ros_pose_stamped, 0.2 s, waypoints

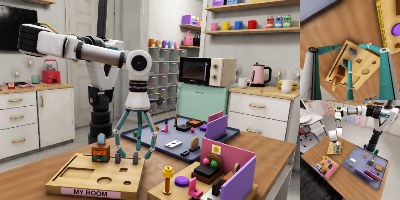R 638 -337 57, 3 -4 -100, 58 -81 5, 70, tips 0 -41 199, 35 21 199, -36 20 199. Base. Camera 1124 -841 374, -64 74 -20, 75 66 3
pose: {position: {x: 0.6376, y: -0.3365, z: 0.0568}, orientation: {x: 0.952, y: 0.304, z: 0.008, w: 0.022}}
gripper: {position: 0.0696}
thumb: {thumb_x: 0.0000, thumb_y: -0.0412, thumb_z: 0.1993}
index: {index_x: 0.0355, index_y: 0.0206, index_z: 0.1991}
middle: {middle_x: -0.0361, middle_y: 0.0205, middle_z: 0.1991}
base: {forward: 0.0000, left: 0.0000, turn_left: 0.000}

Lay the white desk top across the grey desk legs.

pose: {position: {x: 0.6372, y: -0.3357, z: 0.0692}, orientation: {x: 0.951, y: 0.308, z: 0.008, w: 0.021}}
gripper: {position: 0.0703}
thumb: {thumb_x: 0.0000, thumb_y: -0.0414, thumb_z: 0.1993}
index: {index_x: 0.0354, index_y: 0.0207, index_z: 0.1991}
middle: {middle_x: -0.0366, middle_y: 0.0210, middle_z: 0.1991}
base: {forward: 0.0000, left: -0.0002, turn_left: 0.000}
